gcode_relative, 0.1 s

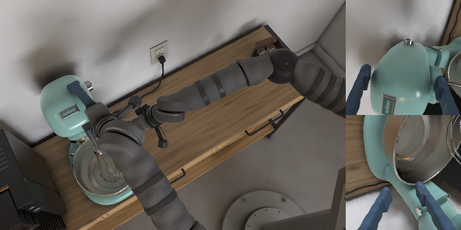R 800 -27 235, 60 21 -77, 29 84 46, 48. L 861 23 473, 71 -36 -61, -49 37 -79, 124. Camera 513 258 1255, 14 -36 -92, -93 -38 1

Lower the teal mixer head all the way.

T1 G91 G1 X8.1 Y-5.3 Z4.3 A0.1 B-2.0 C0.6 S48.0
T2 G91 G1 X-3.2 Y3.0 Z-1.9 A-0.8 B-0.6 C-0.3 S124.0
